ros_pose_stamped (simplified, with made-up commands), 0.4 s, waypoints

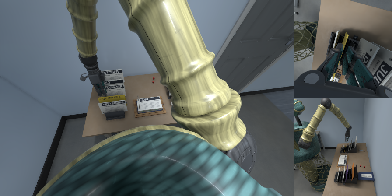R 646 7 940, -23 8 -97, 91 -34 -24, 13. Base. Head -30 54. Camera 113 -36 1476, 51 -30 -81, -50 -87 0
pose: {position: {x: 0.6456, y: 0.0072, z: 0.9400}, orientation: {x: -0.815, y: -0.566, z: 0.070, w: 0.101}}
gripper: {position: 0.0130}
base: {forward: 0.0000, left: 0.0000, turn_left: 0.000}
head: {pan: -0.525, tilt: 0.942}

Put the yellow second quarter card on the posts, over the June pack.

pose: {position: {x: 0.6390, y: 0.0101, z: 0.9052}, orientation: {x: -0.816, y: -0.565, z: 0.068, w: 0.102}}
base: {forward: 0.0001, left: 0.0000, turn_left: 0.000}
